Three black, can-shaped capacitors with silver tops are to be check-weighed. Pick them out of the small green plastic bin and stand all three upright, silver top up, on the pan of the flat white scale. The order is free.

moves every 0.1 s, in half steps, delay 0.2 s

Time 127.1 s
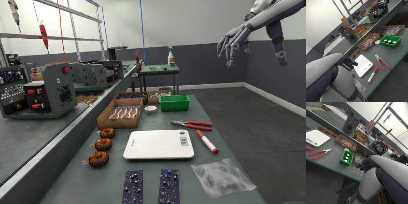C518 R597517467499600500403499525106t516488636i528615637m506616638r482616634 L569516368500600501597500475106t517512636i528385637m505384638r482384634

hold
Lm500501500
Lm500519500r501510502
Lm500542495r504541499
Lm500565476r506569479
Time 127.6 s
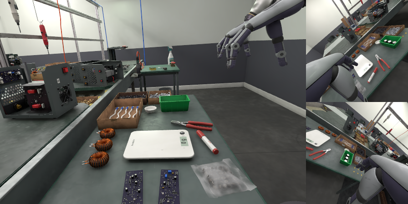C518 R597517467499600500403499525106t516488636i528615637m505616638r482616634 L569516368500600501597500475106t517512636i528385637m506388638r483386634

Li500501500m500560461r505570459
Lr503543463
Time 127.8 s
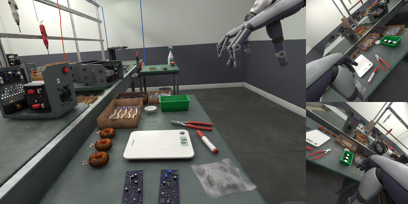C518 R597517467499600500403499525106t516488636i528615637m506616638r482616634 L569516369500600501597500475090t517512636i528385637m506426633r486424633

hold
Lr500505490
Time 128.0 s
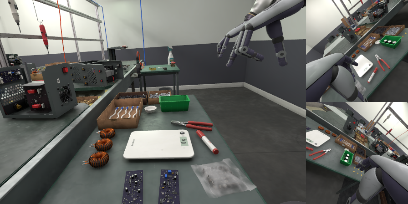C518 R597517467499600500403499525106t516488636i528615637m506616638r482616634 L569516369500600501597500475073t517512636i528386637m506460605r489464602

Li500501500r500503491
L496502508t500494501i499509501
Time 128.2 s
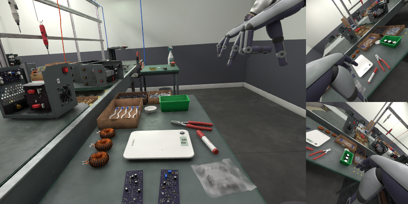C518 R597517467499600500403499525106t516488636i528615637m506616638r482616634 L569516369500600501597500475071t517512636i528386637m505463599r489467595

L487508521500502500500t500489501i499514501
L476514541498506500500t500487501i499514501
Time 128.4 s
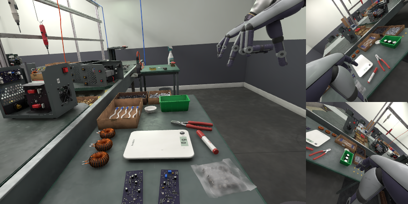C518 R597517467499600500403499525106t516488636i528615637m506616638r482616634 L568516369500600501597500475069t517511636i528389638m505463599r489469589

L464520560498508500500t500488500i499512500
L456526574498510498500t500489500i499511500
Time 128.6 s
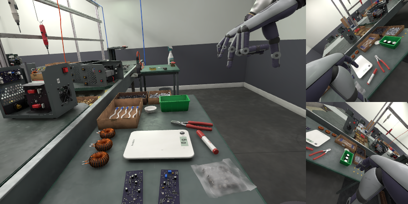C518 R597517467499600500403499525106t516488636i528615637m506616638r482616634 L566518373501600500596499473055t517502637i527399638m505463599r489469588

L453528581496512498500t500488500i499510500
L451530585496514500500t500488500i499511500
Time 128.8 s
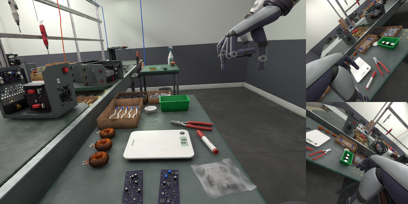C518 R597517467499600500403499525106t516488636i528615637m505616638r482616634 L561521381501600499595498470045t517495637i526406638m506463599r489469588

L451528585496516500500t500489500i499510500
L451528583494518500500t500491500i500505500
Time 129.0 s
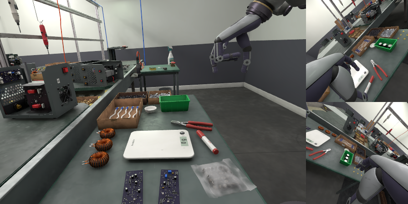C518 R597517467499600500403499525106t516488636i528615637m505616638r482616634 L556524391502600497593497465034t517488637i526412639m505463599r489469588

L449528585494518502500t500499500i500504499m500500499
L451528585496518504500t501489498i499514497m500502496r500501496
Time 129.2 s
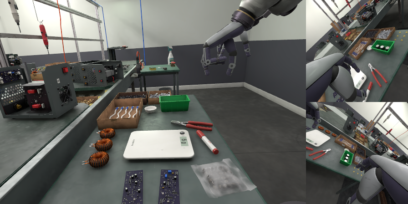C518 R597517467499600500403499525106t516488636i528615637m505616638r482616634 L550527400502600495591496458026t517482637i525417639m506463599r489469588

L451528583498520506500t500498500i500501500m500500499r500501500
L451530585498520508500t500493499i499507499m500501499r500500499
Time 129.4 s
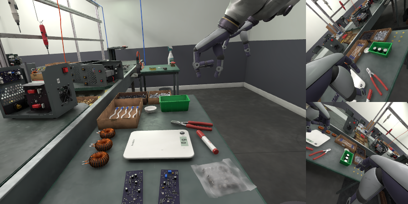C518 R597517467499600500403499525106t516488636i528615637m506616638r482616634 L545530409501600492588495452022t517480637i525421638m506464598r489469588

L451528583498520508500t499503500i500493501m500499502r500500502
L451528583499520510500t499502500
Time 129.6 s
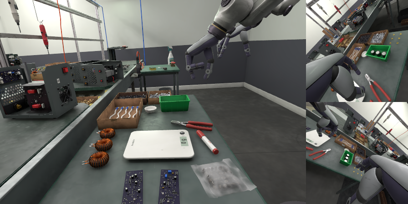C518 R597517467499600500403499525106t516488636i528615637m506616638r482616634 L539534419498600491584497446017t517477636i525423638m505464597r489470587

L451528583501520512500t500503501r500500501
L451528583501520512500
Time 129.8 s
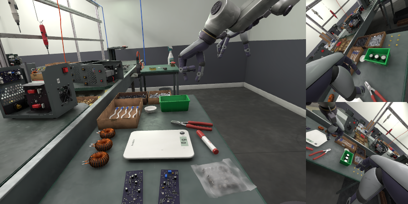C518 R597517467499600500403499525106t516488636i528615637m505616638r482616634 L534537428494599491579499439019t517478636i525421638m506464598r489470588

L453528581503518512500
L453530581503518512500
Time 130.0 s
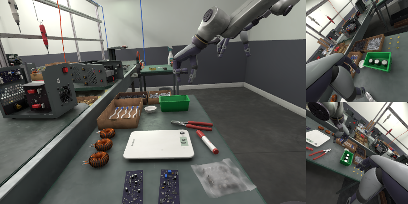C518 R597517467499600500403499525106t516488636i528615637m505616638r482616634 L528540438489599492574502433021t516479637i525419638m506463598r489470588

L451532581505518512500
L451538579505516512500
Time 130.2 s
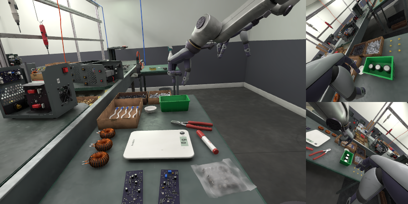C518 R597517467499600500403499525106t516488636i528615637m506616638r482616634 L523544447485599494569506428021t517479637i525419638m506463598r489470588

L454544573503514512500
L462550560503512510500
